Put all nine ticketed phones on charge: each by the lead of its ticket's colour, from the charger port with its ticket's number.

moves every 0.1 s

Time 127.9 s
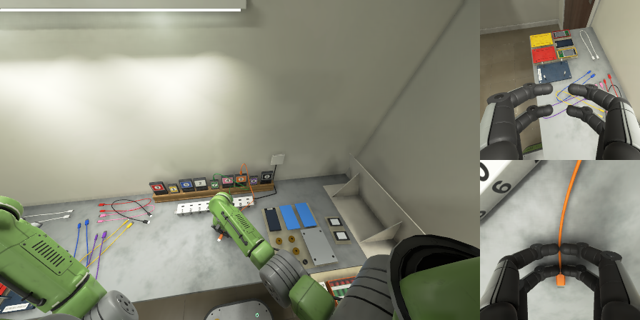C543 R482702333500600500589500455000t519492631i518508631m482508631r482492631e530628274 L343619287436577506510500600020t518518631i518482630m482482630r482518630e430622250

Rt500504500i500495500m500501500r500499500
Rt500500499i500498499m500499499r500501499
Rt500503497i500494496m500493497r500507497
hold
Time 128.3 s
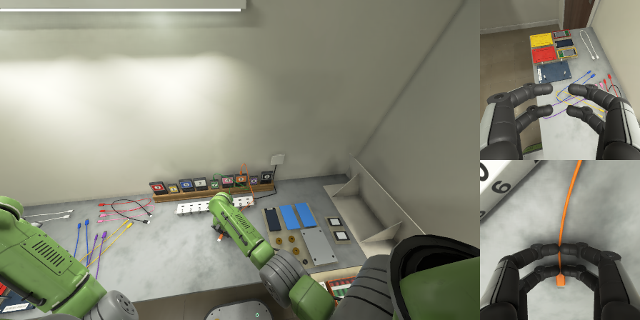C543 R482702333500600500589500455000t519492630i518507630m482508630r482492630e530628274 L343619287436577506510500600020t518518631i518482630m482482630r482518630e430622250

hold
hold
R502499498
R502495498
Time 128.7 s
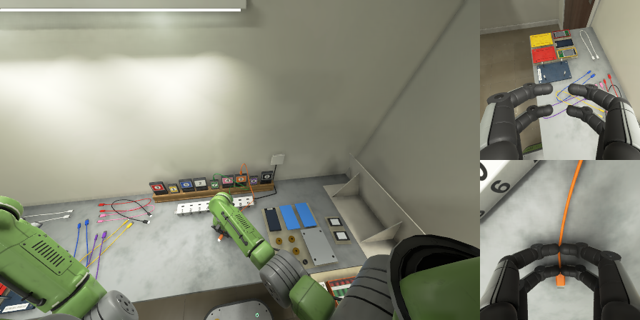C543 R482701333500600500589500455000t519493630i518507630m482508631r482492631e530628273 L343619287436577506510500600020t518518631i518482630m482482630r482518630e430622249

R501489499
R501482499
R501478499t500504498i500494497m500494497r500506497
R501475500501500500500i500493496m500493496r500507496
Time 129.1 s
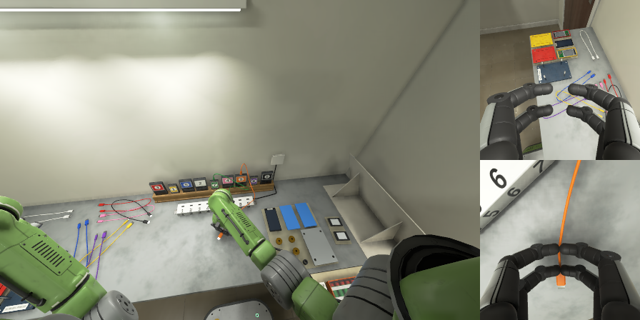C543 R482694333500600500589500455000t519493630i518507631m482507631r482493631e530626272 L343619287436577506510500600020t518518631i518482630m482482630r482518630e430622249

R502474500507502497500t500505497i500492495m500492495r500508495
R503473501515504494500i500491495r500509495
R505474502521504492500t500506496i500490494m500491494
R508475504525503491500m500490494r500510494
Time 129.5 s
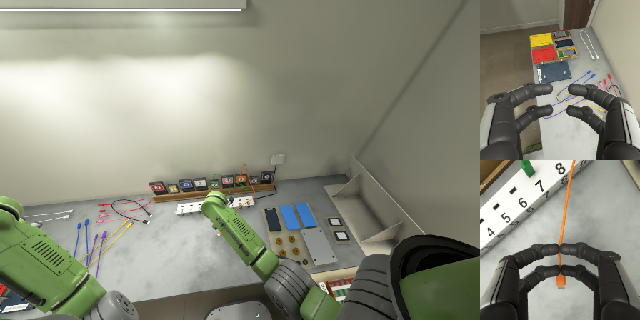C543 R484684335508597522587504452000t519493630i518507630m482507631r482493631e532625267 L343619287436577506510500600020t518518631i518482630m482482630r482518630e430622249

R511477506527502491500t500507495i500489493m500489493r500511493
R513479509528501492500i500488493m500488493r500512493
R514482512528500492500t500508495i500488492m500488492r500513492
R516484513529499492500i500487492m500487492
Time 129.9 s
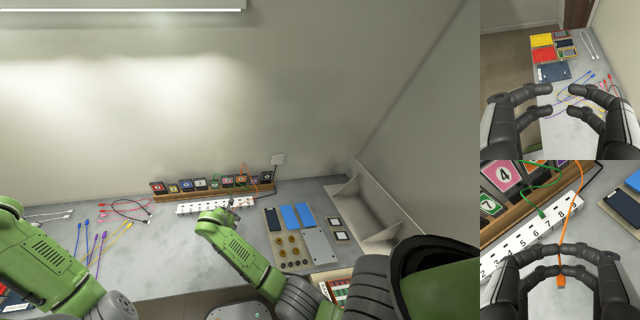C543 R488675339518583554588512453000t519493630i518506630m482507631r482493631e538629259 L343619287436577506510500600020t518518631i518482630m482482630r482518630e430622250

R517486514529498493500t500509494i500486491m500486491r500514491
R518488514529496493500m500485490r500515490
R520490515528495493500t500510494i500485490r500516490
R521493517528494493500i500484489m500484489r500516489
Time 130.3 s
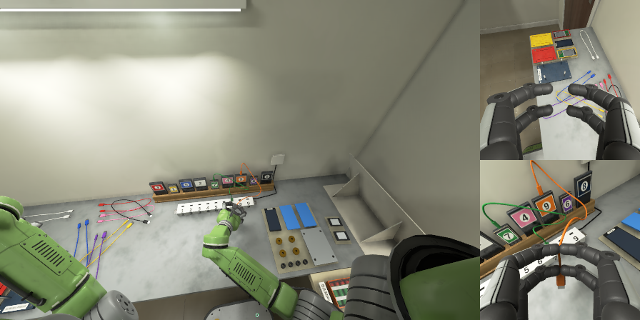C543 R496669347521549585592521465000t519494630i518506630m482507630r482493630e546633252 L343619287436577506510500600020t518518631i518482630m482482630r482518630e430622250

R522496518528493492500t500510493i500483489m500483488r500517488
R524499519528492492500t500511493i500482488m500482488r500518488
R526502522527490491500t500511492i500482487m500481487r500519487
R526505525525488490500t500512492i500481487
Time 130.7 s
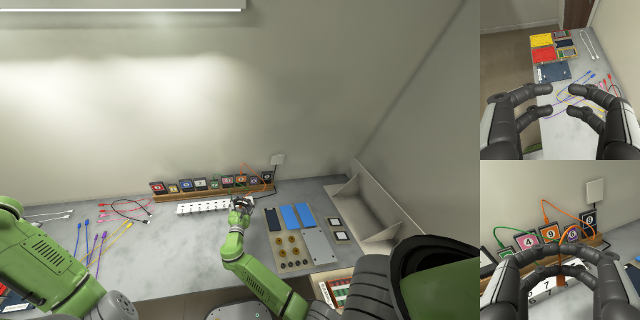C543 R505667357513512598597520485000t518494630i518506630m482507630r482493630e552638247 L343619287436577506510500600020t518518631i518482630m482482630r482518630e430622250

R524508528521486489500t500512491i500481486m500480486r500520486
R521510531516485488500t500513491i500480485m500479485r500521485
R514513531509485488500m500479484
R507515529503486490500t500514490i500479484m500478484r500522484
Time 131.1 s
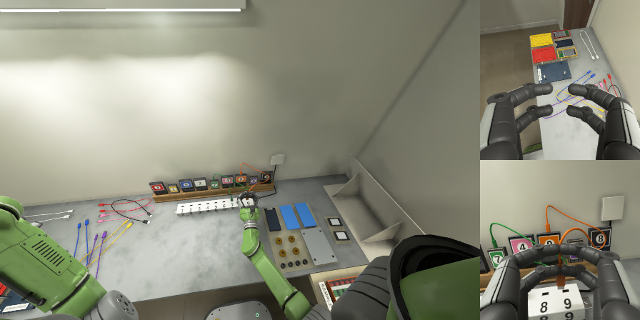C543 R510670368495492600600507506000t518494630i518506630m482507630r482493630e551643246 L343619287436577506510500600020t518518631i518482630m482482630r482518630e429622250

R503516522500491493500i500478483m500477483r500523483
R502515513t500514489m500477482r500523482
R501510505t500515489i500477482m500476482r500524482
hold
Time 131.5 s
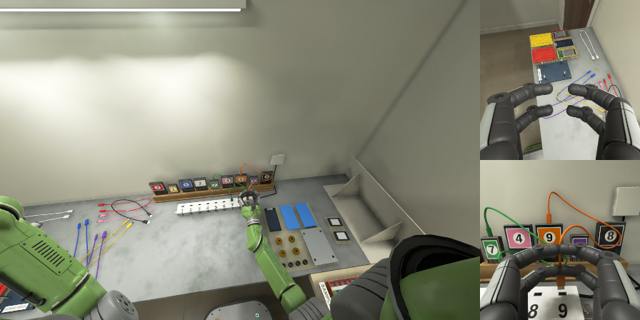C543 R510676374487492599599500513000t518495630i518506630m482507631r482493630e548645250 L343619287436577506510500600020t518518631i518482630m482482630r482518630e430622249

Rt500512491i500480486m500480485r500521485
Rt500511492i500482487m500481487r500519487
hold
R501500500
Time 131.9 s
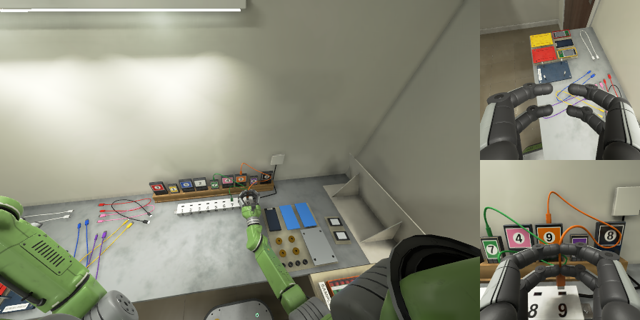C543 R510675374487492599599500513000t518494630i518506630m482507631r482493631e548645250 L343619287436577506510500600020t518518631i518482630m482482630r482518630e430622250

hold
hold
hold
R501501499
R502503499
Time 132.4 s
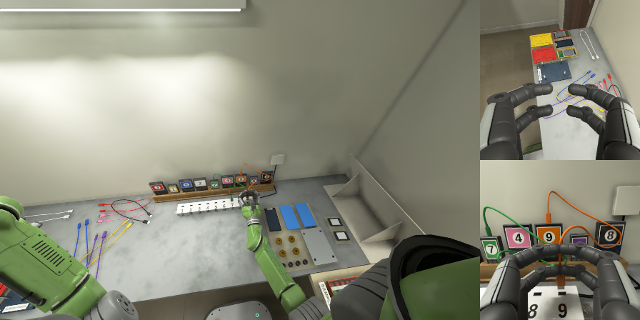C543 R510676374487493599599500513000t518494630i518506630m482507631r482493631e548645250 L343619287436577506510500600020t518518631i518482630m482482630r482518630e430622249

R502504499
R501504499501501500500
R501504500
R501504500
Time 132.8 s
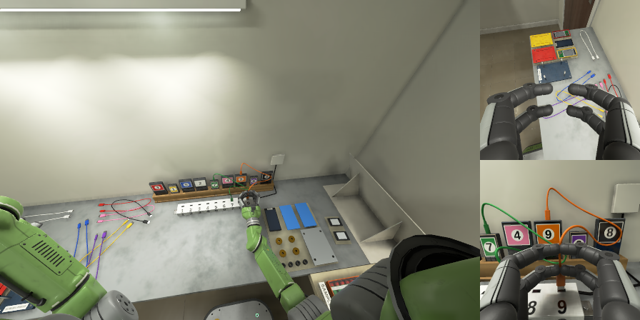C543 R511678374488492599599500513000t518494630i518506630m482507631r482493631e548646251 L343619287436577506510500600020t518518631i518482630m482482630r482518630e430622249

R501504499
R501504498
R501504498
R502506497499500500500t500512491i500480485m500479485r500521485
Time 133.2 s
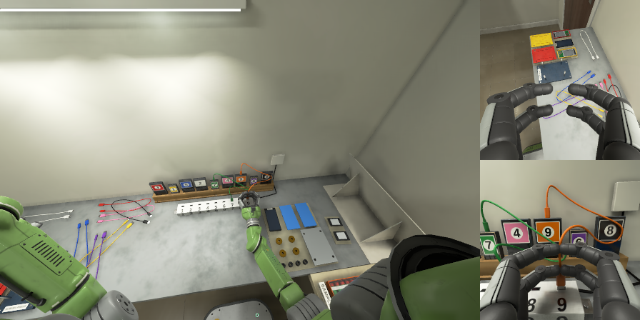C543 R511679375488491599599500512000t518494630i518506630m482507631r482493631e547646252 L343619287436577506510500600020t518518631i518482630m482482630r482518630e430622250

R502508497t500515489i500477482m500476481r500524481
R502510498t500517486i500474478m500473477r500527477
R502513498t500519484i500471474m500470473r500530473
R502514497t500521482i500469471m500468470r500532470
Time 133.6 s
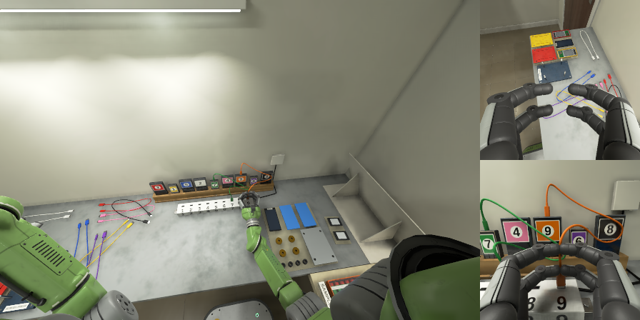C543 R511680375488491599599500512000t518495630i518506630m482507631r482493631e547647254 L343619287436577506510500600020t518518631i518482630m482482630r482518630e430622250

Rt500523480i500467467m500466466r500534466
hold
hold
R502507498
R501504498
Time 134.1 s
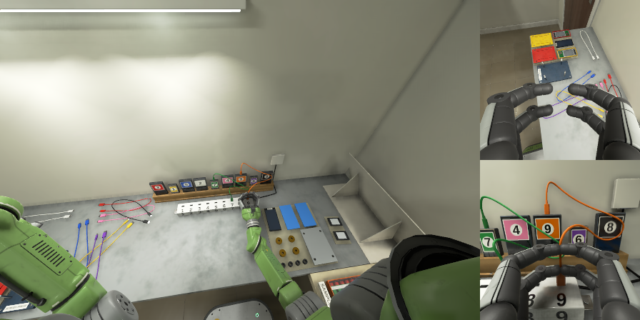C543 R511681375488491599599500512000t518495629i518506630m482508631r482493631e547647254 L343619287436577506510500600020t518518631i518482630m482482630r482518630e430622250

R501502498
R501500498m500465465r500534465
R501498498
R501497498
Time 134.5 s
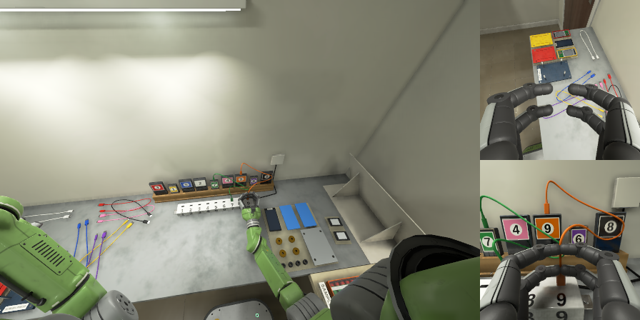C543 R511681374488492599599500512000t518495629i518506630m482508631r482493631e547646252 L343619287436577506510500600020t518518631i518482630m482482630r482518630e429622249

hold
hold
R501498498 L500503502503497498500t500499500i500501500m500501500r500499500
R501499499m500466465r500534465 L500508506507493496500
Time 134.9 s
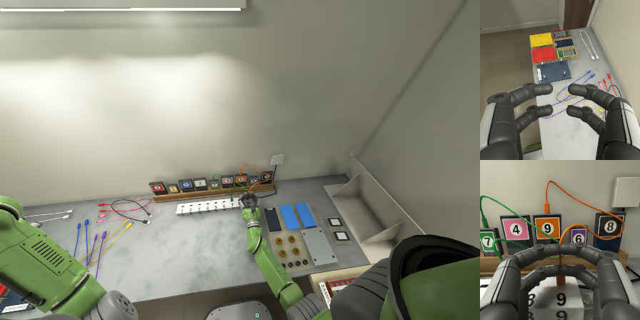C543 R511681374488492599599500513000t518495629i518506630m482508631r482493631e547646252 L342619287437577506508499600020t518518631i518482630m482482630r482518630e429622249

R500500499t500515487i500474478m500473476r500527476 L498515513511488494500t500499500
R501499497t500506496i500488492m500486491r500513491 L497520518514483492500
R502498488t500492501i500506500m500505499r500495499 L495523522516480491500
R504496478500500501500t500486502i500513500m500511499r500488499 L494525523517478490500
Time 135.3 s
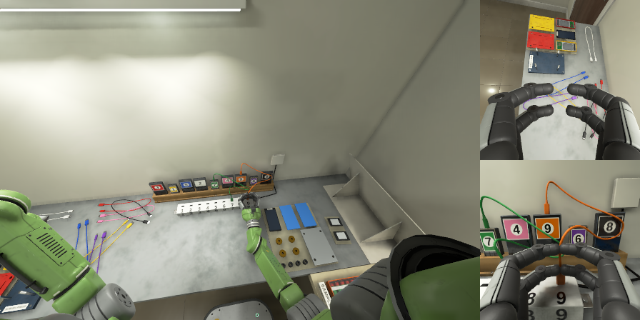C543 R511681373488492599599500512000t518493630i518507631m482508632r482493631e548646251 L341627295443582508485481597018t518517631i518483630m482483630r482517630e425623253

R506493471500501506500t500486501i500514500m500513499r500486499 L493526524517477489500
R508488470500501514500t500492500i500509501m500508501r500491501 L492525523516476489500
R510486476501502522500t500499499i500503500r500497500 L492525523515476488500
R512485483502503528500i500499500r500501500 L493526523514476488500
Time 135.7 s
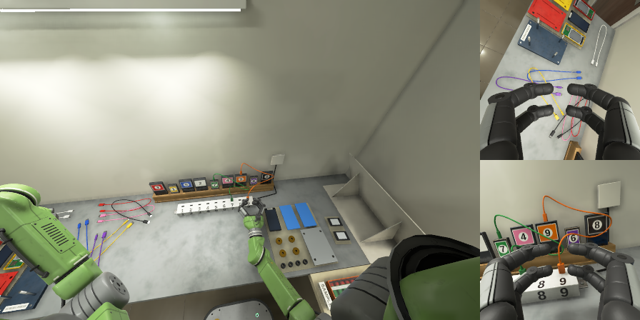C543 R514677362491491599598518511023t518480631i518519631m482519631r482481631e553645242 L338639305455589509450466580018t518517631i518483630m482483630r482517630e418623260

R514484489503504531500i500499500m500499500 L495527522512475488500
R515483491504504531500 L497528519510474488500
R517482493506504530500 L498528516509474488500
R518481495507504530500 L500529513508473487500
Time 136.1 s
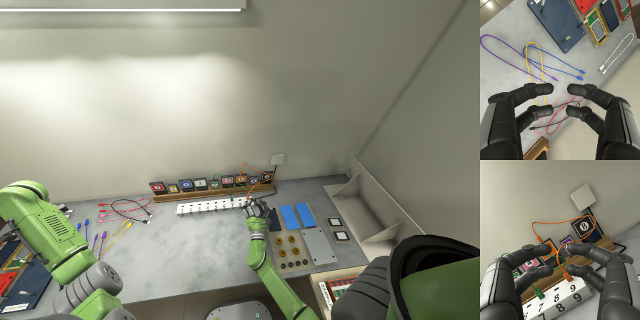C543 R519671358500485599584553508021t518481630i518518630m482518631r482482630e556645238 L336649313466594508423467555018t518517631i518483630m482483630r482517630e412623264

R519480497508504530500 L502529509506473487500
R520481498509504530500 L504530507504473488500
R522481499510504529500 L504531505503473488500
R523481500511504529500 L504532504502472488500
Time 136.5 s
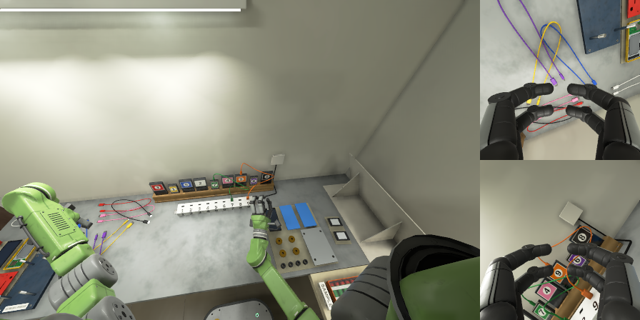C543 R527663357513477596555582512021t518481630i518518630m482518631r482482630e556645237 L337662317481598505404480519018t518517631i518483630m482483630r482517630e407622269

R524481501512503529500 L504532501501471489500
R524481500513503528500 L503532499500472490500
R525481499514503528500 L502528498500475492500
R525482498515504528500 L501523499500480494500
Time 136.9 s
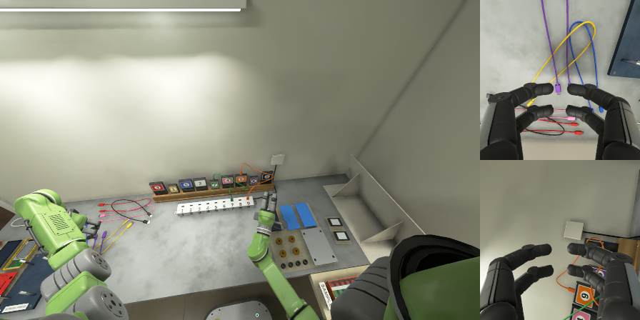C543 R538654357530469590515595528021t518481630i518518630m482518631r482482630e555646238 L338677317497600500403497475018t518517631i518483630m482483630r482517630e402620271

R525481498516504527500 L501520499500488497500
R524481499516503527500 L501517499500495499500
R524482498517503526500 L502510499
R524482497518504526500
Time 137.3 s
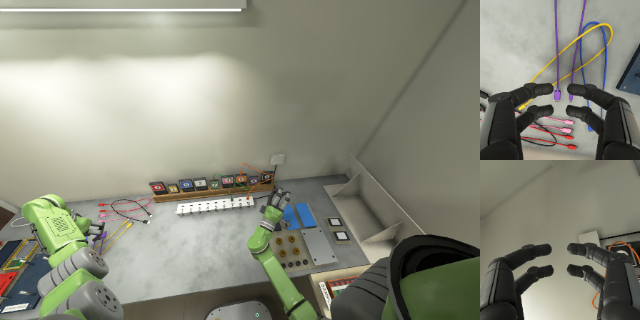C543 R549646357546464581481585548021t518481630i518518630m482518631r482482630e554647240 L339685317500600500407500464018t518517631i518483630m482483630r482517630e401620271

R523482496518504525500 L501499499
R522482495518504525500
R522482494519504525500
R522482494520504524500
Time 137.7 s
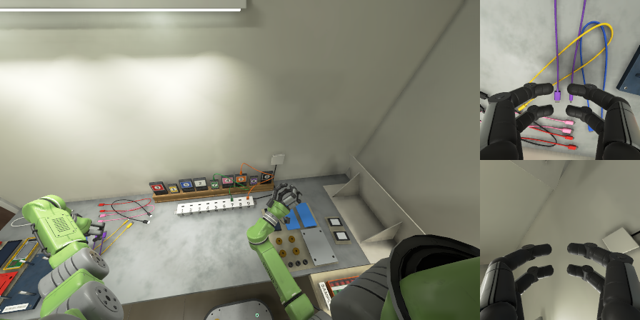C543 R558639355563465569457559569021t518481630i518518630m482518631r482482630e552647243 L338685317500600500406500465018t518517631i518483630m482483630r482517630e401620271

R522482494520505524500
R521483494520505523500
R521484494520505523500
R519485494519505521500
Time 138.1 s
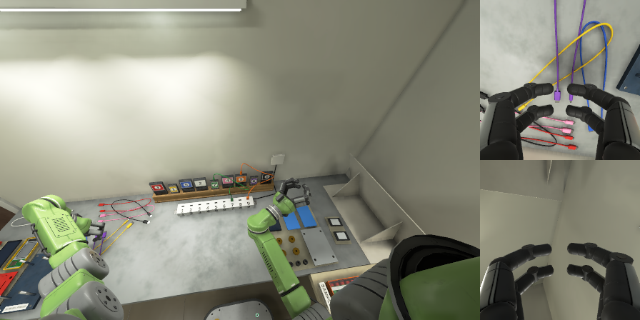C543 R567632352578471555449521583021t518481630i518518630m482518631r482482630e550647247 L338685317500600500406500465018t518517631i518483630m482483630r482517630e401620271

R513489495513503514500
hold
hold
hold
hold
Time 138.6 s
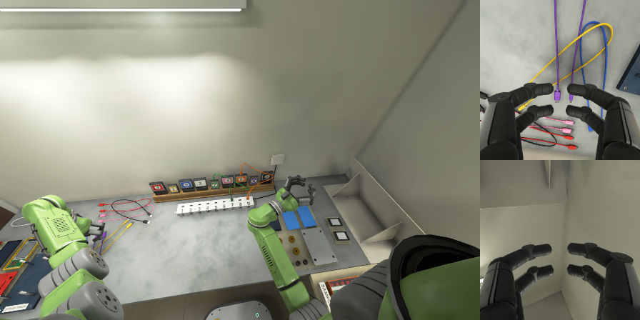C543 R570630351583475550449505586021t518481630i518518630m482518631r482482630e549647249 L338685317500600500406500465018t518517631i518483630m482483630r482517630e401620271

hold
L502498500
hold
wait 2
R509494496509502509500
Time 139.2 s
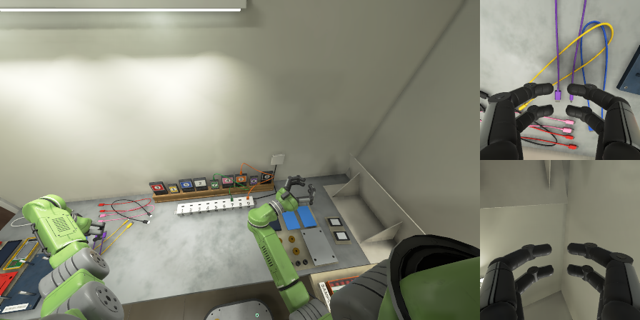C543 R570630351583475550449505586021t518481630i518518630m482518631r482482630e549647249 L339685317500600500406500465018t518517631i518483630m482483630r482517630e401620271

R517488494518504517500
R521484493522506521500
R521485493522506522500
R521486493523506521500
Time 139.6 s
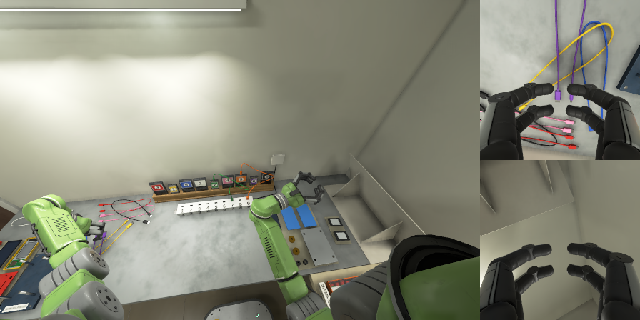C543 R577625349591486539459468586021t518481630i518518630m482518631r482482630e547647253 L339685317500600500406500465018t518517631i518483630m482483630r482517630e401620271

R521487493523507520500
R521489493523508520500
R521489494523508520500
R521491494523508519500
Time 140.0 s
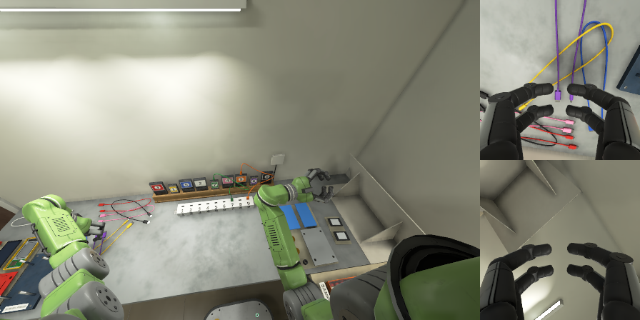C543 R586621346596502527481433572021t518481630i518518630m482518631r482482630e546646260 L339685317500600500406500465018t518517631i518483630m482483630r482517630e401620271

R521492494523509519500
R522494494524510518500
R522495494524510518500
R521496494523510517500
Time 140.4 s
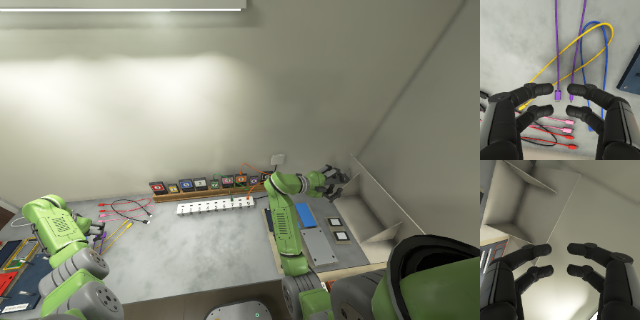C543 R594618344596520518510412546021t518481630i518518630m482518631r482482630e546644267 L339685317500600500406500465018t518517631i518483630m482483630r482517630e401620271

R521496494523510517500
R521497494524511517500
R521498493524512517500
R520498494524513516500
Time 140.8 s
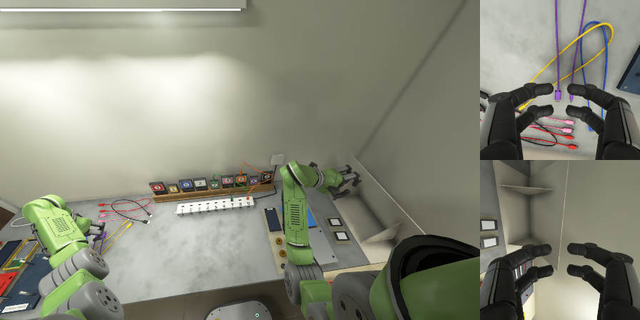C543 R601618342592536514534407516021t518481630i518518630m482518631r482482630e548642273 L339685317500600500406500465018t518517631i518483630m482483630r482517630e401620271

R520499494523513516500
R520499494523513516500
R521500493524514515500
R521500493524514515500
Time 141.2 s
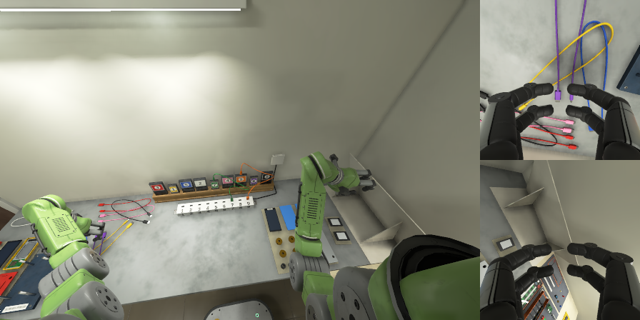C543 R610618339583554512555421473021t518481630i518518630m482518631r482482630e552639278 L339685317500600500406500465018t518517631i518483630m482483630r482517630e401620271

R521499494523515515500
R521499494523515515500
R522500494523515514500
R522501493523516514500
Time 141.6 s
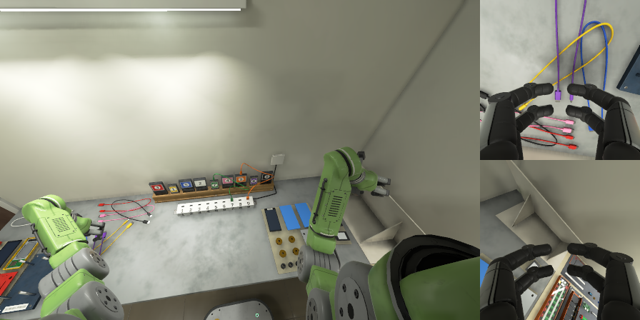C543 R618618337573566515559448439021t518481630i518518630m482518631r482482630e558636281 L339685317500600500406500465018t518517631i518483630m482483630r482517630e401620271

R522500494523516514500
R523500494522516514500
R523499494522516514500e514488492 Le500500501
R521500494520514512500e509486488 Le500501501
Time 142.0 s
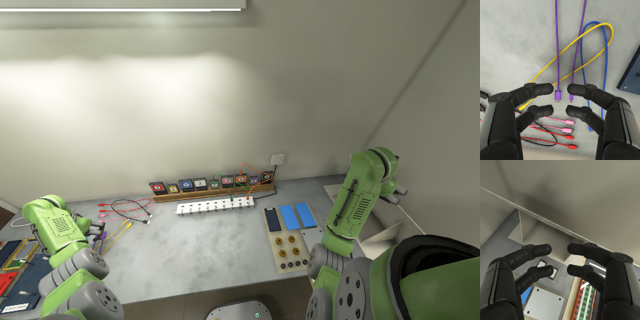C543 R627619336563575521549483415021t518481630i518518630m482518631r482482630e564632279 L339685317500600500406500465018t518517631i518483630m482483630r482517630e400621271

R518500494516511510500e506487487 Le500501501
R517500495509506505500e505491492 Le500502501
R517499496
R512500498
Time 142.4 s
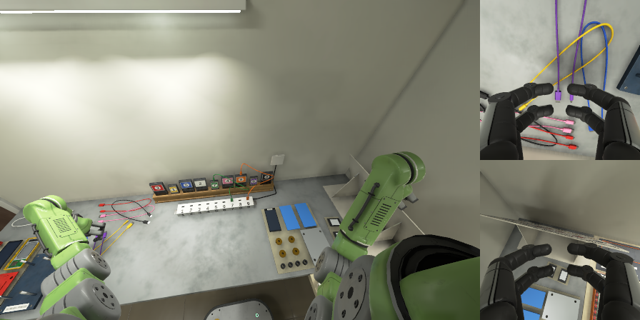C543 R634620334559577526541500409021t518481630i518518630m482518631r482482630e567628276 L339685317500600500406500465018t518517631i518483630m482483630r482517630e401622271

R506499499500500500500
hold
hold
R500500498
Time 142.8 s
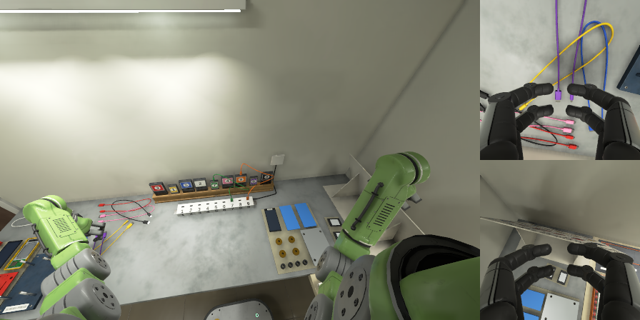C543 R635619334559577526541500409021t518481630i518518630m482518631r482482630e568628276 L338685317500600500406500465018t518517631i518483630m482483630r482517630e400622271

hold
hold
R500501499
hold
hold
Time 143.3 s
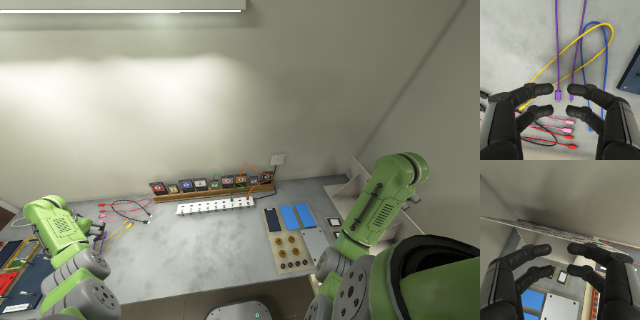C543 R635620334559577526541500409021t518481630i518518630m482518631r482482630e567628275 L338685317500600500406500465018t518517631i518483630m482483630r482517630e400622271

hold
L501506498t500499499i500502499m500502499r500498499
L503514498t500493496i500510495m500510495r500490495
L504520498t500498499i500502499m500502499r500498499
